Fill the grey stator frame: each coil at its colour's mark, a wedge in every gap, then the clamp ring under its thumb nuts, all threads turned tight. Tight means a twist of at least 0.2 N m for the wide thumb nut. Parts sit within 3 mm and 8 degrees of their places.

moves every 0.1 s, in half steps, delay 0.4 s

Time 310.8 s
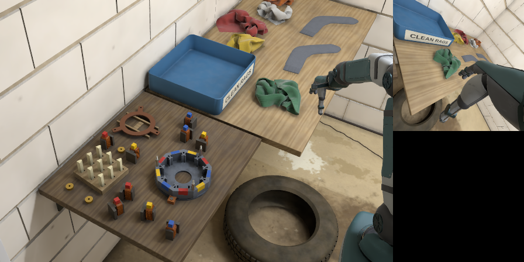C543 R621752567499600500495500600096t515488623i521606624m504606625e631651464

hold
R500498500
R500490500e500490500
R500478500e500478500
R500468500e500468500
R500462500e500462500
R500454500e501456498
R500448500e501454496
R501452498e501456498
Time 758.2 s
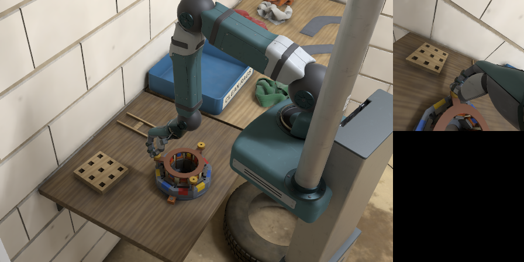C543 R478776516488598483434505575000t527547618i523558625m507563625e507636505

Rt500505500i500499500m500499500
R503498503500502500500t503507500
R505498506i500499500
Rt501503500
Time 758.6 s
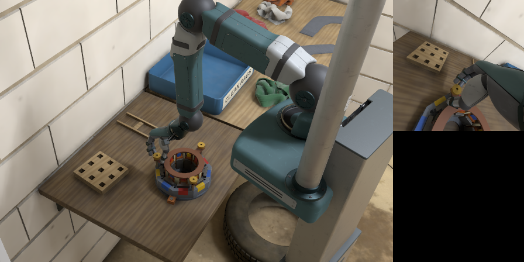C543 R480777515489598482434506575039t513516624i524571626m506571625e507636505

R500500500501498498500
R498500499506488493500
R497500497514472488500
R495500494525452480500
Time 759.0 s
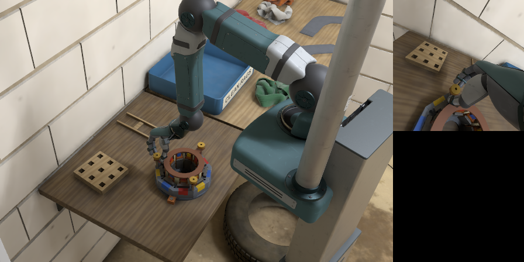C543 R480776516489598482435506576032t515523624i524570626m506570625e508636505

R496500493532436476500
R497500491538430478500
R497500491538434484500
R498500491530450490500
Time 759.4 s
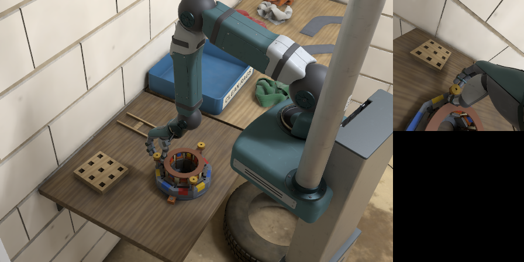C543 R480777515497599488425506566031t515524624i524570626m506570625e507635505

R500500494519468493500t500504500i500494500m500495500
R499500496509484497500
Rt500504500i500493500m500495500
Rt500504500i500493500m500499500
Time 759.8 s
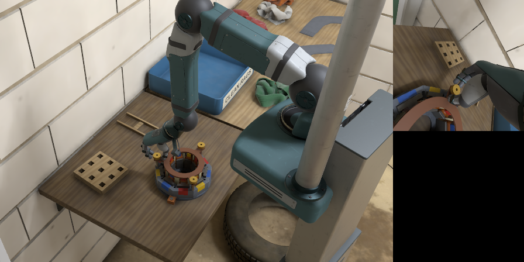C543 R480777515510598517403505526030t515524624i524570626m506570625e506634501

R502500501500500500500t500504500i500493499
R502500501502498501500t500502499i500497499m500497499
Rt501515495i498492496m500491496
Rt503527489i497485494m500485493
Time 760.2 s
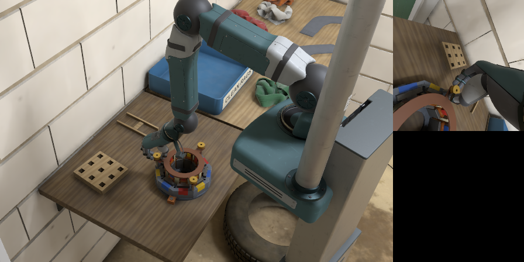C543 R480776515510597524401506516022t515528624i524564626m506566626e505635500

Rt503532486i497482493m499483492
R500500500498502499500
R500498500496506499500
R501498502494510500500
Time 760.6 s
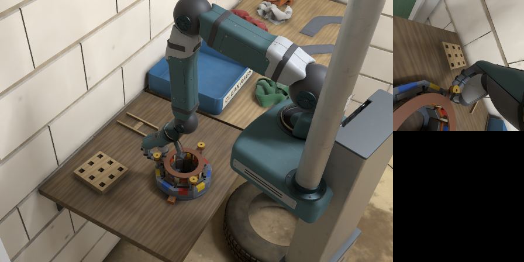C543 R480777515509596525401506515018t516530624i524562625m506564625e505635500

R501498502491514502500
R501498504489516503500
R501498504489516503500
R501498504491518503500
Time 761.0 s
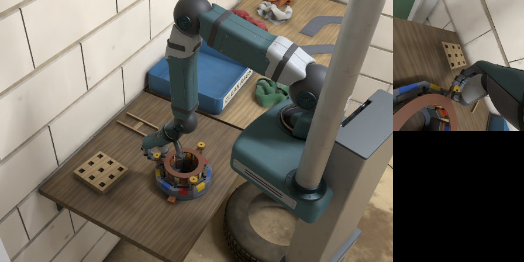C543 R480777514510597523402506517015t517532623i525561625m505564625e505635500

R503498505491518503500
R503498505489518503500
R502498507489518503500
R502498507490520505500
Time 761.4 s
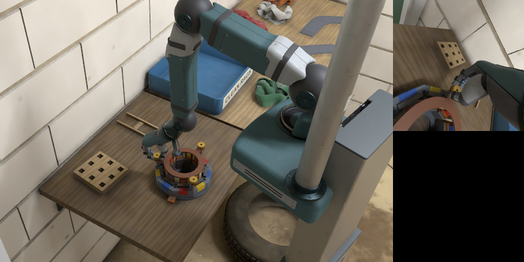C543 R480777514511598515404506528015t516532623i524560625m505564625e505634501

R504498507490520505500
R504498507490520505500
R504498507490520505500
R504498507490520505500i496486494m500481492
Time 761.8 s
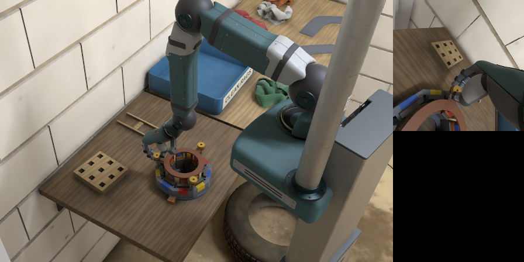C543 R480777514509599506408506539015t515532623i525559625m505565625e506634502

R504498507490520505500
R506498508490520505500
R506500508490520505500
R508500509490520505500
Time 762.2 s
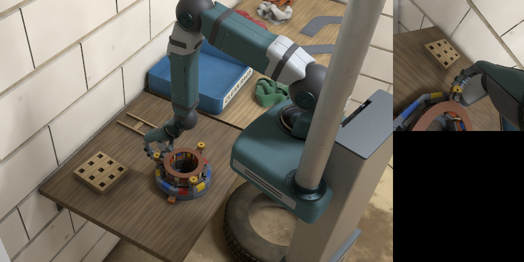C543 R480777514505600498414506551015t513532623i525558625m505565625e506634502

R508500509492520506500t509530487i498487495
R508500509491520508500
R508500509491520508500
R508500509491520508500
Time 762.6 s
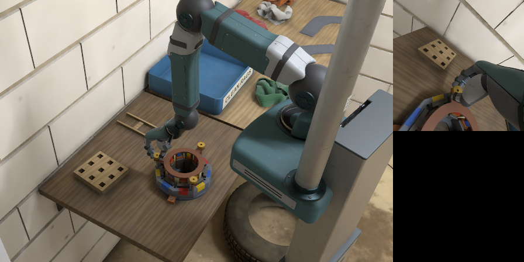C543 R479777514500600491421506561015t511532623i523558624m506566625e507634503

R506498508492518506500t511530487i496487494
R506498508494514505500
R507500506495510503500
R507500506498506501500
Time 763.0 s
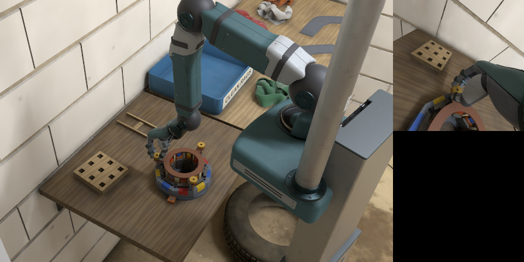C543 R479777515493599486429505570014t511532623i525557625m505565625e507635504

hold
Rt513530487i495486494
hold
R512492508t509521493i497491496m500487495
